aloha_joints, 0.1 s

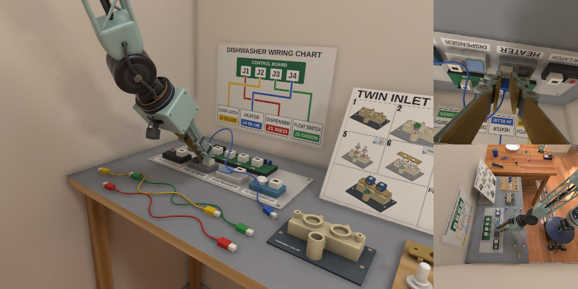R joints -17 49 102 45 -17 -30, 1016 224 70, 68 -1 -73, 2 100 0, 16. Torso joints 151. Base. Camera 379 -294 379, 76 56 -33, 60 -80 3
[-0.293, 0.863, 1.772, 0.779, -0.300, -0.527, 0.09, 0.151, 0.000, 0.000, 0.000]

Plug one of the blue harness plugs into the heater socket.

[-0.289, 0.879, 1.768, 0.753, -0.298, -0.500, 0.00, 0.151, 0.000, 0.000, 0.000]
